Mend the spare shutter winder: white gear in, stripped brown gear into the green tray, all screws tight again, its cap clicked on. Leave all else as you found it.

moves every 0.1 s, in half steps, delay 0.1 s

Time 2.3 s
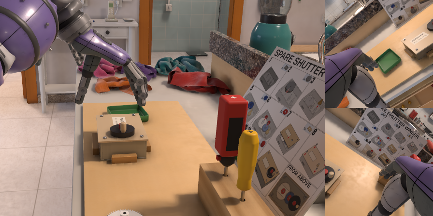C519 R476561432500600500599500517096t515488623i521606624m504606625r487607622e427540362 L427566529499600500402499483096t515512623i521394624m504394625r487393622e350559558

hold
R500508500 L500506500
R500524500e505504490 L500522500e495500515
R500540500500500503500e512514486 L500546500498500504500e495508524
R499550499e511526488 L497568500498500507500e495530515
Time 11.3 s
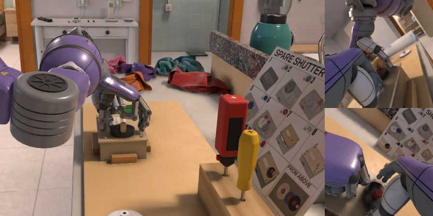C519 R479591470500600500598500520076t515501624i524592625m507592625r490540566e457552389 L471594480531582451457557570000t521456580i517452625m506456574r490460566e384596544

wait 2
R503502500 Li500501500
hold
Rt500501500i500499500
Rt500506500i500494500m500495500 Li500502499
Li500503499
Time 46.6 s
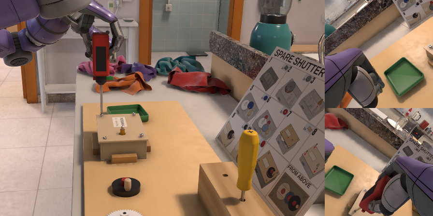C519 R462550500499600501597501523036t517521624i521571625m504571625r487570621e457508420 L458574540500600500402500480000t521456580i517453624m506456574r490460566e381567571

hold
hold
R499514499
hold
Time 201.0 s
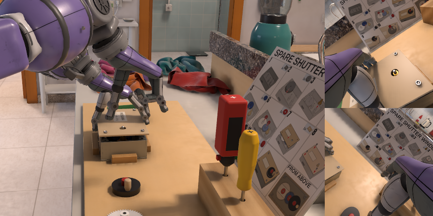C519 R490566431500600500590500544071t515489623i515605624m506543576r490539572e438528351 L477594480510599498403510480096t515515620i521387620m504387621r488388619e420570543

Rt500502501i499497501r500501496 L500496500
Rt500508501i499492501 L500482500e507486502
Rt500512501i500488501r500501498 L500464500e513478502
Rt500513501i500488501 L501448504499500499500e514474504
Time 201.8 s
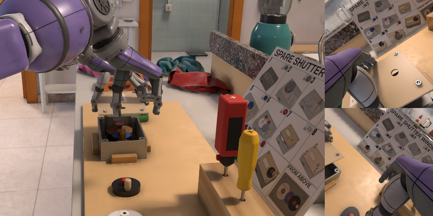C519 R490567431500600500590500544046t515504625i515585626m506543575r490540566e438528351 L476582486511599498403511480096t515515620i521387620m504387621r488388619e421564547

R479530578t500503500i500495500m500500499 L482496597e428480579
R475538598t501516500i502480498m500500497r500500498 L484496595
R474540602t500502500i500499500m500501500r499500500 L482496597
R472538601t501510499i501494499m500500499r500500499 L481496595
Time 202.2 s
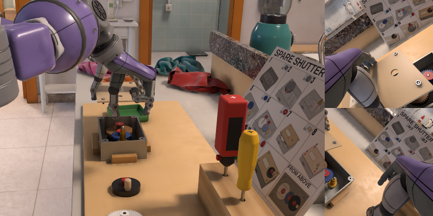C519 R486573447500600500590500544030t515513625i516573625m506544573r490540565e445529360 L472581506511599497403510480096t515515620i521387620m504387621r488388619e406561562

R472538601t499496500i499510501m500500502r500500501 L481496595
R474538599t500497500 L481496595
R475540598i499507500m500500501e538514592 L481496595
R479544578 L481496595t499492502i499511503m500503500r500507502e413448535
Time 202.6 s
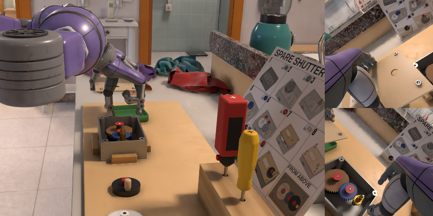C519 R480581468500600500590500544035t515513625i515581626m506544574r490540566e456533378 L467581527511599497403510480096t515515620i521387620m504387621r487388619e388555574

R486544553 L483496594e415444528
R492530526 L483496594
L481496593
L481496595
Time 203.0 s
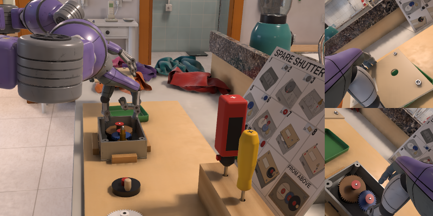C519 R477588478500600500590500544037t515511625i515582625m506544574r490540566e460536391 L463580546511599497403510480096t515516620i521388620m504388621r487388619e370544580

L481496595
L481496595
L482496597
L483498594501500501500t497492502m501503501r501506502
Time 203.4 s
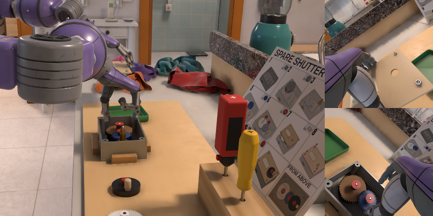C519 R477588478500600500590500544037t515511625i515582625m506544574r490540566e460536391 L459579567511599497403510480096t515516620i521388620m504388621r487388619e358534580

L483496588
L489496556501500499500
hold
hold
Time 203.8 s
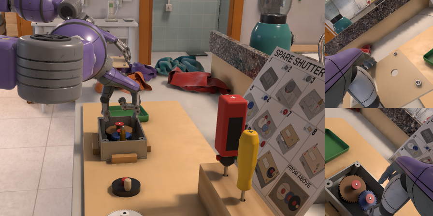C519 R477588478500600500590500545037t515511625i515582625m506544574r490540566e460536391 L456579581511599498403511481096t515516620i521388620m505388621r487388619e353528580

hold
L500500500
R501506501
R501532501
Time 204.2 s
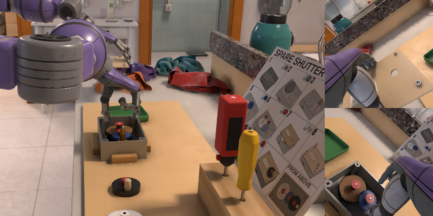C519 R478588478500600500590500544037t515511625i515582625m506544574r490540566e460536391 L456579581511599498403511480096t515516620i521388620m505388621r487388619e352528580

R500556500
R500554500
R500536500
R499518501
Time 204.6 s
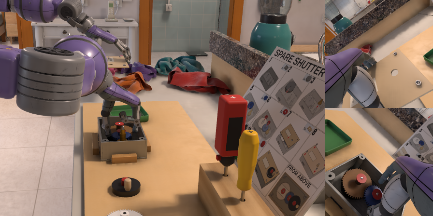C519 R478598478500600500590500545037t515511625i515582625m506544574r490540566e460541391 L456579581511599498403511480096t515516620i521388620m505388621r487388619e352528580

hold
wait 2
Rt500506500i500495500
hold
Rt500506500i500495500
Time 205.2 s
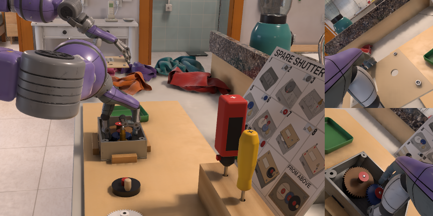C519 R477599478500600500590500545036t515512625i515582625m506544574r490540566e459543392 L456579581511599498403511480096t515516620i521388620m505388621r487388619e352528580

Rt500504500i500495500
Rt500499500i500495500
Ri500495500
Rt500501500i501500500 Li501511504m500502500
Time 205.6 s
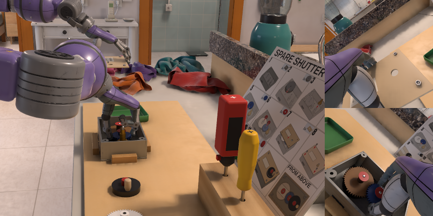C519 R477599478500600500590500545028t515516625i515575625m506544574r490540566e459543392 L456579581511599498403511480096t515516620i521388620m505388621r487388619e352528580

Rt500507499i500497499m500500499r500500499
Rt501512498i501493499m500500497r500500497
Rt500509499i500492499
Rt500509499i501491499m500500497r500500497
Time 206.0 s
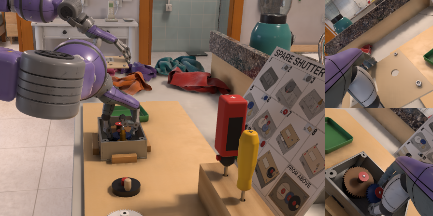C519 R477599478500600500590500544027t515517624i515574625m506544573r490540565e459543392 L456579581511599498403511480096t515516620i522388620m505387621r488388619e352528580

Rm500500497r500500497
Rm500500497
Rm500500497r500500497
hold
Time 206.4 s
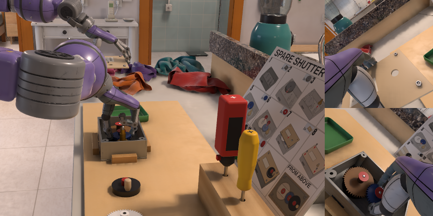C519 R477599478500600500590500544027t515517624i515573625m506544569r490540561e459543392 L456579581511599498403511480096t515516620i522388620m505387621r488388619e352528580

Rm500500497r500501497
R500492500
R500476500
R500462500m500500497r500501498
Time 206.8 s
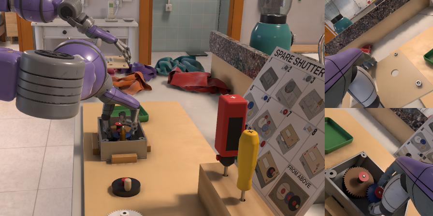C519 R477599478500600500590500544027t515517624i515573625m506544566r490541558e459542392 L456579581511599498403511480096t515516620i522388620m505387621r488388619e352528580

R500452500
R506448489
R518444473m500501499r500501499
R535454449
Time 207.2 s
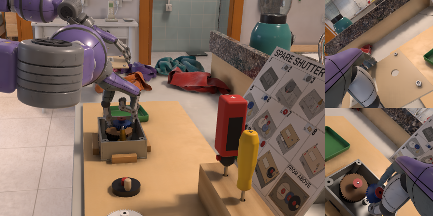C519 R478589478500600500590500545027t515517624i515573625m506544563r490542556e460537390 L456579581511599498403511480096t515516620i522388620m505387621r488388619e352528580

R552478426 Lt499491502i499511503
R561496412
R564500404
R558510412
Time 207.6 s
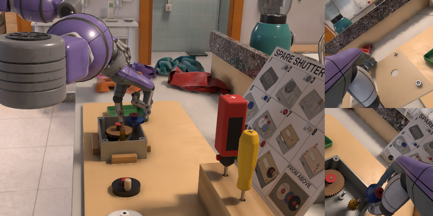C519 R488583464500600500590500544027t515517624i515573625m506545563r490543555e456534377 L456579581511599498403511480096t515516620i521388620m505387621r488388619e352528580

R549528429
R533548454
R515564478
R503568494
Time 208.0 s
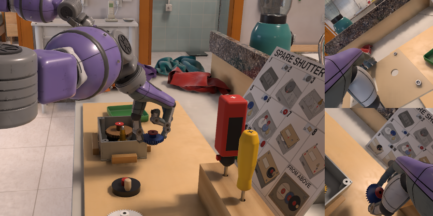C519 R499590448500600500590500545027t515517624i515573625m506545563r490543555e450538366 L456579581511599498403511480096t515516620i521388620m504387621r488388619e352528580

R499564501
R499550501
R500536500e501512504
R500520500e501502501
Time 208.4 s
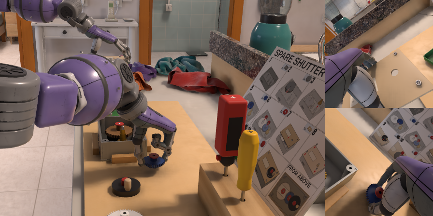C519 R499602448500600500589500545027t515517624i515573625m506545563r490543555e449543367 L456579581511599498403511480096t515516620i521388620m504387621r488388619e352528580

R500506500
hold
hold
Rt501507499i501494499
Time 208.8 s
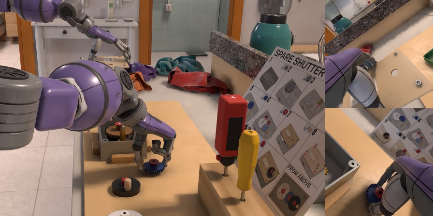C519 R499604448500600500590500545027t515517624i515573625m506545563r490543555e450543367 L456579581511599498403511480096t515516620i521388620m504387621r488388619e352528580

Rt500502500i500498500
Rt500499500i500501500
Rt500499500i500501500
Rt500498500i500502500
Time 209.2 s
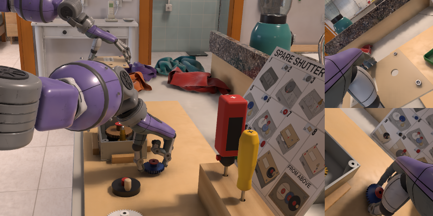C519 R499604448500600500590500544029t515516625i515575625m506545563r490543555e450543367 L456579581511599498403511480096t515516620i521388620m504387621r488388619e352528580

Rt500497500i500502500
Rt500494500i500506500m500500502r500499502
Rt500496500i500506500m500499506r500499505
Rt500498500r500498508
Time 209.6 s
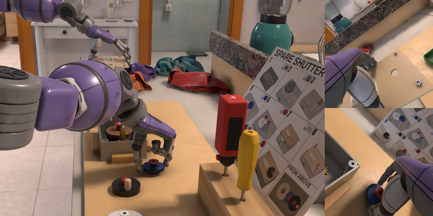C519 R499604448500600500590500544035t515512625i515579625m506545564r490542556e450543367 L456579581511599498403511480096t515516620i521388620m504387621r488388619e352528580

Rm500500506r500498506
Ri500501500m500500506r500499505
Rr500500503
Rm500500503
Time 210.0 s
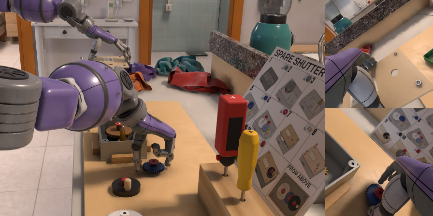C519 R499604448500600500590500544037t515511625i515582625m506544572r490540564e450543367 L456579581511599498403511480096t515516620i521388620m504387621r488388619e352528580

hold
Rm500500501r500500501
hold
R500490500
R500478500
R500462500
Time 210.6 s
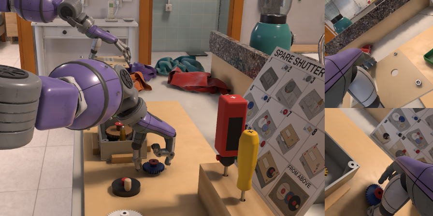C519 R499603448500600500590500544037t515511625i515582625m506544574r490541566e450543367 L456579581511599498403511480096t515516620i521388620m504387621r488388619e352528580

R501450499
R500442500
R500444500
R500464500
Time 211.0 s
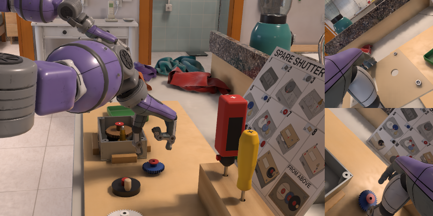C519 R499592448500600500590500544037t515511625i515582625m506544574r490541566e450539366 L456579581511599498403511480096t515516620i521388620m504387621r488388619e352528580

hold
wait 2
Ri500501500
Rt500495501i500507501
Rt500486500i500515500
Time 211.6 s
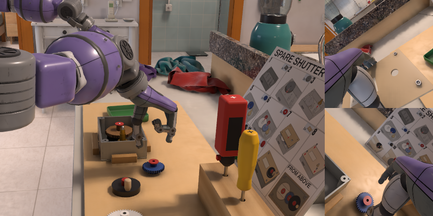C519 R499589448500600500590500544038t515511625i515583625m506544574r490541566e450537366 L456579581511599498403511480096t515516620i521388620m504387621r488388619e352528580

Rt500480499i500520499
Rt500482498i500516498 Lt497492502i501512504m500503501r500507502
Ri500509498
hold
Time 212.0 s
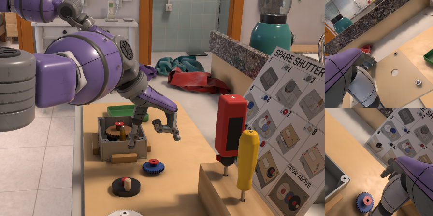C519 R499590448500600500590500544069t515490624i515604624m506544574r490541566e450537366 L456579581511599498403511480096t515516620i522388620m504388621r488388619e352528580

hold
hold
R488480519t500505501i500495501
R477464543500498500500t500510501i500489501
R463470569499496499500t500513501i500488501
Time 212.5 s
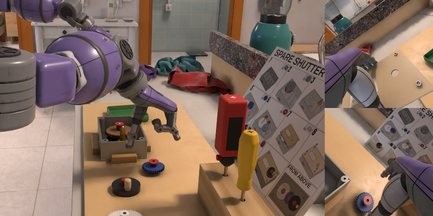C519 R498588449500600500590500544069t515489623i515602625m506544574r490541566e450536367 L456579581511599498403511480096t514517620i522388620m504388621r488388619e352528580

R453492583500494500500t500512499
R449500592500494500500t500511493i500492491e533494572
R449500592500494500500t500512486i500491486
R449500592500494500500t501511484i501490483 Lt499491502i499511503m500502500r500506502
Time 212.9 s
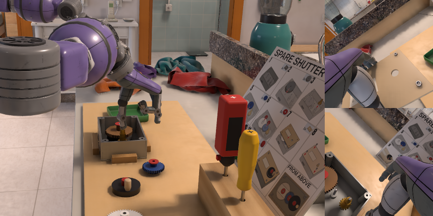C519 R489585466500600500588500548046t515505623i515588625m506544574r490541566e456535378 L456579581511599498403511480096t514517620i522388620m504388621r488388619e352528580

R449502590500494500500t501509488i501491489
R455512581t501511494i501490495
R461522567500496500500t500505499i500496501m500500499r500500499
R477538540t500502499i500498499m500500501r500499500
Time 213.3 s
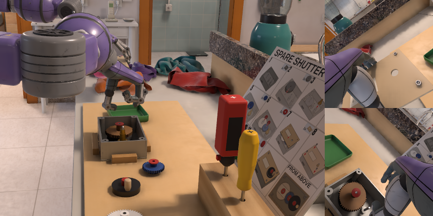C519 R478585484500600500586500551026t516518607i516575608m506544574r490541566e461535396 L456579581511599498403511480096t515516620i521388620m504388621r487388619e352528580

R494544514t500501499i500498499m500500501
R500532500m500500501
Rt500502500
Rt501503499i501494498m500500499r500501499
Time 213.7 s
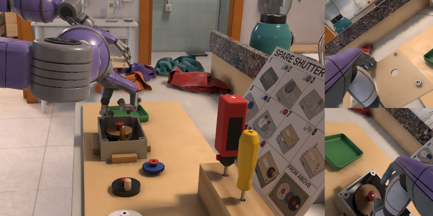C519 R475593489500600499585500552021t516522606i517571608m506544575r490540566e461540401 L456579581511599498403511480096t515516620i521388620m504388621r487388619e352528580

Rt501511497i502487495m500500497r500500497
Rt500501500i500499500m500500499r500501500
R500502500t500498501i499505502m500500501r500500501
R500516500
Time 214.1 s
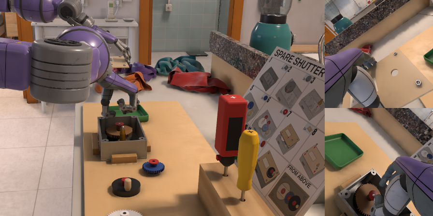C519 R475593489500600500585500552009t517529604i518562605m506544573r490540564e461540401 L456579581511599498403511480096t515516620i521388620m504388621r487388619e352528580

R500532500m500500501
R500532500
R500524500
R500512500
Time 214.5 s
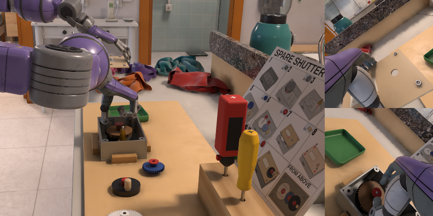C519 R475598489500600500585500552018t517524606i517570608m506544574r490540566e461543401 L456579581511599498403511480096t515516620i521388620m504388621r487388619e352528580

hold
hold
hold
Rt500505500i500495500
hold
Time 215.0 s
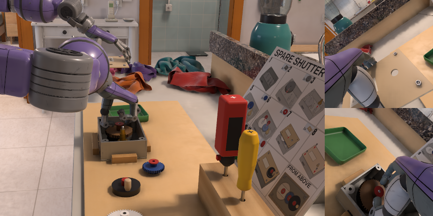C519 R475600489500600500585500552018t517524606i517570608m506544574r490540566e461543401 L456579581511599498403511480096t515516620i521388620m504388621r487388619e352528580

Ri501495500
Ri501495500
Ri501495500
Rt500501500i500495500
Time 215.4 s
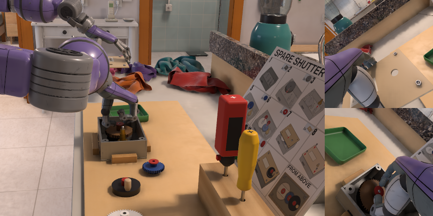C519 R475600489500600500585500552010t517529606i518564608m506544574r490540566e461543401 L456579581511599498403511480096t515516620i521388620m504388621r487388619e352528580

Rt500503500i500495500
Rt500500499i500499499
Rt501503499i501497498m500500497r500500498
Rr500500497
Rt501504499i501496498m500500497
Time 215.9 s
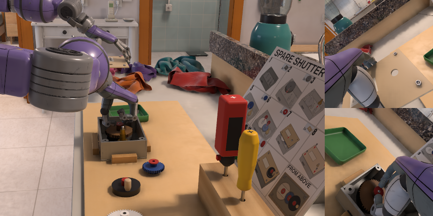C519 R475599489500600500585500552008t517530606i518561607m506544573r490540565e461543401 L456579581511599498403511480096t515516620i521388620m504388621r487388619e352528580

Rt500503499m500500497r500500497
Rm500500497r500500497
Rm500500497
Rm500500497r500500497
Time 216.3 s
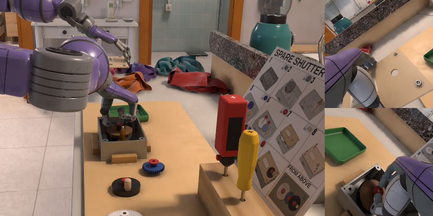C519 R475599489500600500585500552007t518531606i518561607m506544570r490540562e461543401 L456579581511599498403511480096t515516620i521388620m504388621r487388619e352528580

R500494500
R500482500m500500497r500501498
R500464492
R500444479
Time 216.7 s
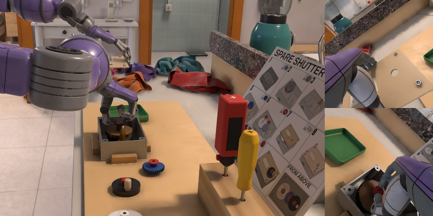C519 R475598489500600500585500552007t517531607i518561607m506544566r490541559e461542401 L456579581511599498403511480096t515516620i521388620m504388621r487388619e352528580

R498446450i500496499m500501499r500501499
R497470416
R497494395
R496500388
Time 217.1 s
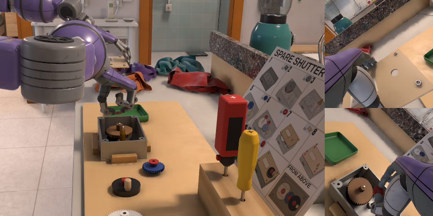C519 R475588479501600500585500552007t517531607i518561608m506544564r490542558e460537390 L456579581512599498403511480096t515516620i521388620m504388621r487388619e352528580

R496500388 Lt497491502i500512504r501507502
R495500391
R496514404e442496409
R496536428
